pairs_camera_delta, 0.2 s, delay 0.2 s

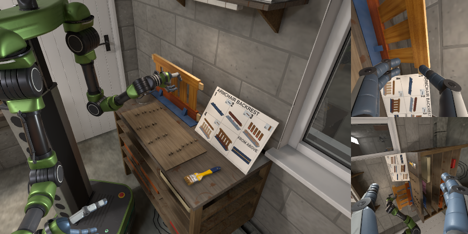R -246 321 722, 75 -4 66, -32 85 42, 126, tips 0 -75 146, 12 74 147, -12 74 147. L 8 -189 1299, 61 7 79, 58 -72 -39, 38, tips 0 29 145, 12 -27 147, -12 -27 147. Base. Camera 901, 0 -81 -59

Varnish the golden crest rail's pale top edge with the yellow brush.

R: position x=+0 y=+0 z=+0 thumb thumb_x=+0 thumb_y=+0 thumb_z=+0 index index_x=+0 index_y=+0 index_z=+0 middle middle_x=+0 middle_y=+0 middle_z=+0 | L: position x=+29 y=+85 z=-56 rotation rx=+10.1 ry=+26.4 rz=+7.7 grip=-1 index index_x=+0 index_y=+0 index_z=+0 | base forward=+0 left=+0 turn_left=+0.0
